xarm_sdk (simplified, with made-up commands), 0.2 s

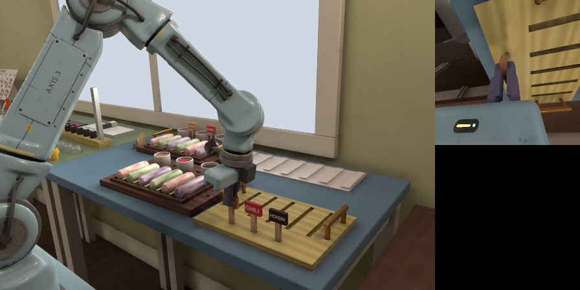R 464 -172 75, 1 18 -98, 100 -1 0, 7. Base. Camera -89 -628 415, 72 63 -29, 65 -76 -5
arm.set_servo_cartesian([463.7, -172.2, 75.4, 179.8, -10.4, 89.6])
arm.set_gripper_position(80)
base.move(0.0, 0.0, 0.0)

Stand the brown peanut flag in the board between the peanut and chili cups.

arm.set_servo_cartesian([464.3, -171.7, 88.7, 179.9, -10.4, 89.6])
arm.set_gripper_position(0)
base.move(0.0, 0.1, 0.0)
